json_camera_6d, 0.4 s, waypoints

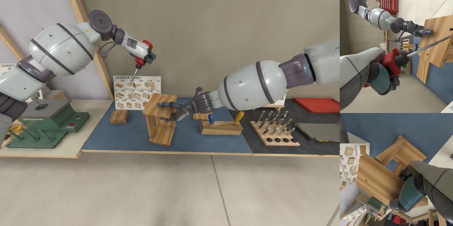R -47 -19 644, -97 -17 18, 2 68 73, 46, tips 21 24 153, 30 91 155, 6 91 154. L -103 -285 627, 38 4 92, -86 -34 38, 0, tips 13 -57 141, 27 -38 131, 8 -44 97. Base. Head 13 41. Camera 1442, 0 -75 -66
{"right": {"position": [-0.047, -0.019, 0.644], "rotation": [0.242, -0.711, 0.660, 0.016, 0.683, 0.730], "gripper": 0.046, "thumb": [0.021, 0.024, 0.153], "index": [0.030, 0.091, 0.155], "middle": [0.006, 0.091, 0.154]}, "left": {"position": [-0.103, -0.285, 0.627], "rotation": [-0.327, 0.941, 0.091, -0.864, -0.337, 0.375], "gripper": 0.000, "thumb": [0.013, -0.057, 0.141], "index": [0.027, -0.038, 0.131], "middle": [0.008, -0.044, 0.097]}, "base": [0.000, 0.000, 0.000], "head": [0.229, 0.717]}

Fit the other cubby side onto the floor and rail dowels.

{"right": {"position": [-0.024, -0.017, 0.638], "rotation": [0.242, -0.711, 0.660, 0.015, 0.683, 0.730], "gripper": 0.046, "thumb": [0.021, 0.024, 0.153], "index": [0.030, 0.091, 0.155], "middle": [0.006, 0.091, 0.154]}, "left": {"position": [-0.103, -0.285, 0.626], "rotation": [-0.330, 0.940, 0.086, -0.863, -0.337, 0.375], "gripper": 0.000, "thumb": [0.017, -0.075, 0.133], "index": [0.027, -0.035, 0.128], "middle": [0.009, -0.039, 0.093]}, "base": [0.000, 0.000, 0.000], "head": [0.227, 0.718]}
